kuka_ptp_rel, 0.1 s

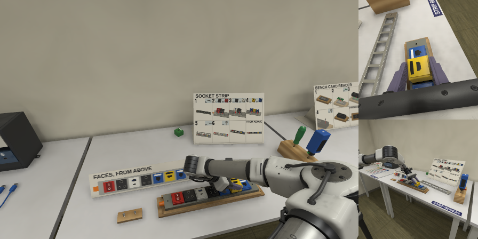R joints 73 104 -116 116 -127 100 137, 637 -334 74, -1 -81 -59, -100 1 1, 43. Torso joints 682. Base. Camera 258 -19 646, 83 -18 -53, -21 -98 0

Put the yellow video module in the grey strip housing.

PTP_REL {A1 -0.12, A2 -0.18, A3 -0.15, A4 -0.07, A5 -0.13, A6 0.02, A7 0.13}
GRIP(32.9)
